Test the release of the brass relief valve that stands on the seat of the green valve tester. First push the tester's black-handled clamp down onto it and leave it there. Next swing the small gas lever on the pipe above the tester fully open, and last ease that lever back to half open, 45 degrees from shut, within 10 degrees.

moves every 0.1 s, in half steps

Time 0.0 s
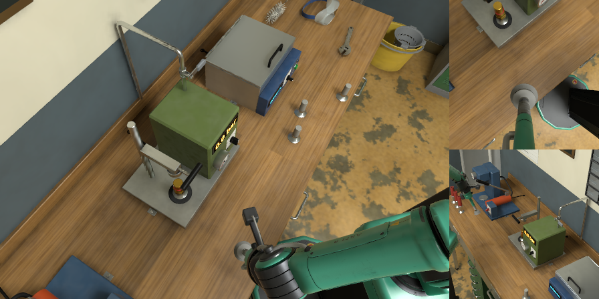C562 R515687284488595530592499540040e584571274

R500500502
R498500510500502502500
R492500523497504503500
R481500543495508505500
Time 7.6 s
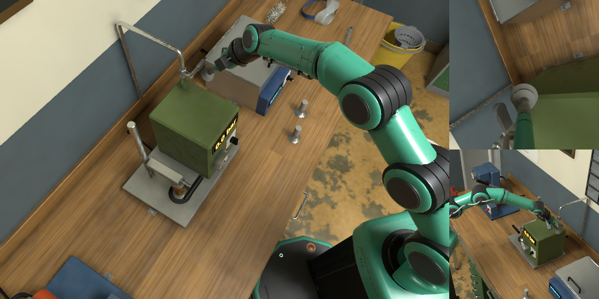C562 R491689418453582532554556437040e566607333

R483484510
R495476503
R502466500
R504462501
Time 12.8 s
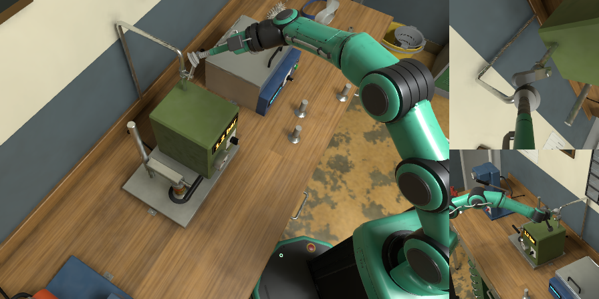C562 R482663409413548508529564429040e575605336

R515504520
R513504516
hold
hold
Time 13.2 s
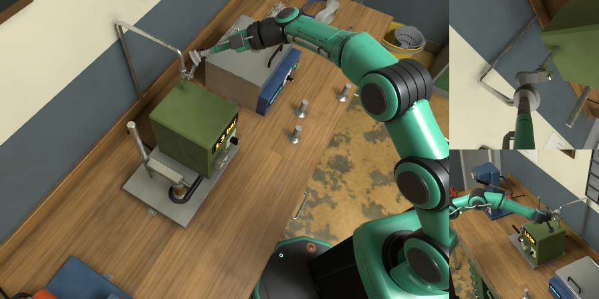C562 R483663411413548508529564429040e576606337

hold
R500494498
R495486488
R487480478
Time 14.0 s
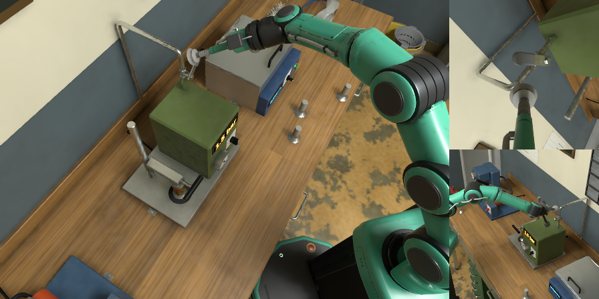C562 R483658404415552511530564429040e576598331

R564480459503508472500
R580480461502510468500
R584482463503512466500
R584484470503512466500
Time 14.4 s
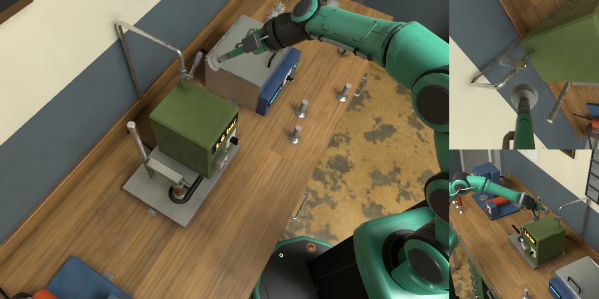C562 R499654396430569519537558427040e582584319

R577484474502510468500
R558490482501508473500
R536494489501504482500
R518498494
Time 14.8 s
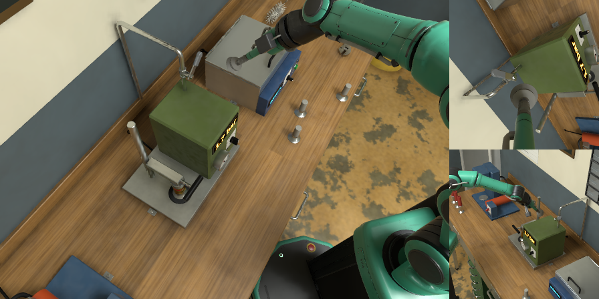C562 R509652393442578523542553426040e586578311

hold
hold
hold
hold
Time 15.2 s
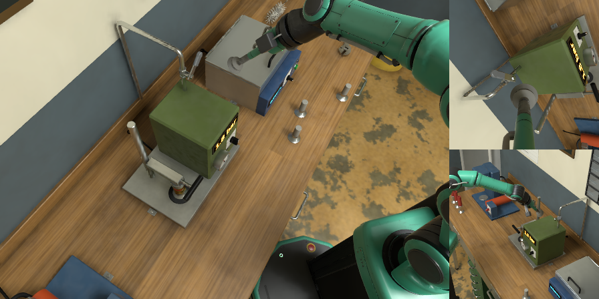C562 R510652393443579522543552426040e586578310

hold
R499500496
hold
R499498498
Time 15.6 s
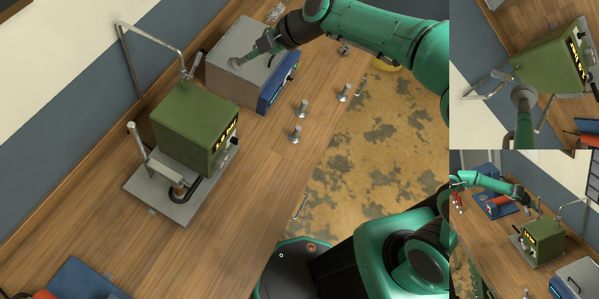C562 R510652393443579522543552426040e586578310

hold
hold
R499500498
hold
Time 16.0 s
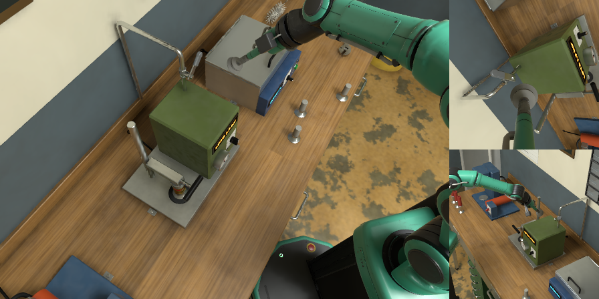C562 R509652393443579522543552426040e586578310

hold
hold
hold
hold
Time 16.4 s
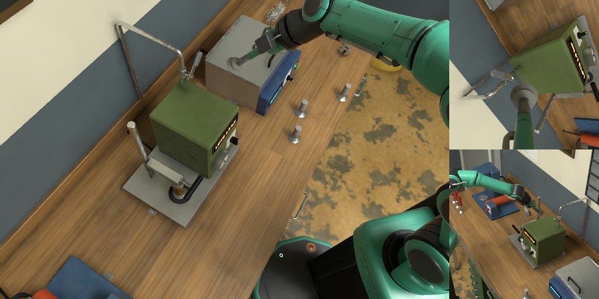C562 R509652393443579522543552426040e586578310

hold
hold
hold
hold
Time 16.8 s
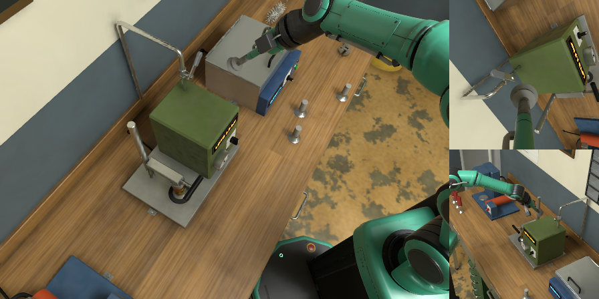C562 R509652393443579522543552426040e586578310

hold
hold
hold
hold
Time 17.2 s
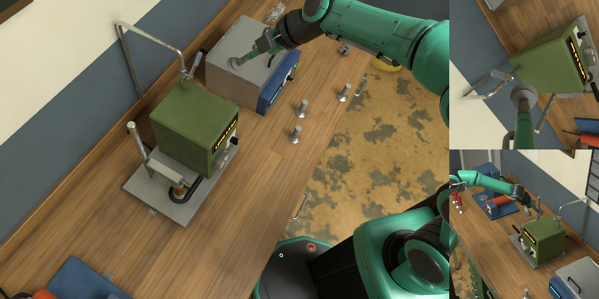C562 R509652393443579522543552426040e586578310

hold
hold
hold
hold
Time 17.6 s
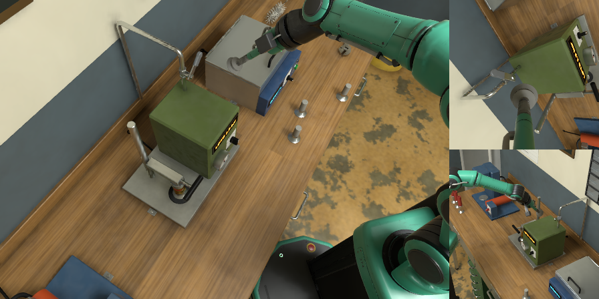C562 R509652393443579522543552426040e586578310

hold
hold
hold
hold
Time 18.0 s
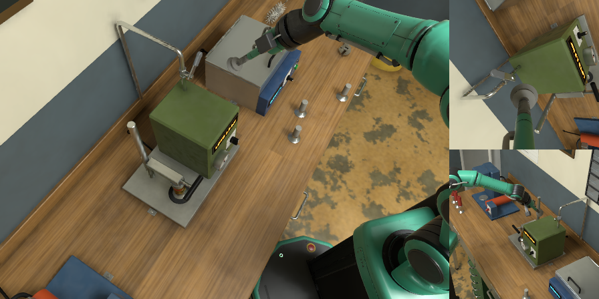C562 R509652393443579522543552426040e586578310

hold
hold
hold
hold
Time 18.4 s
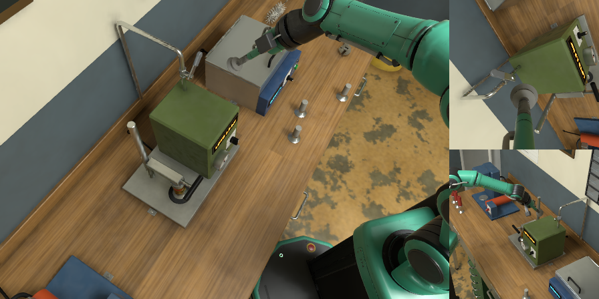C562 R509652393443579522543552426040e586578310

done
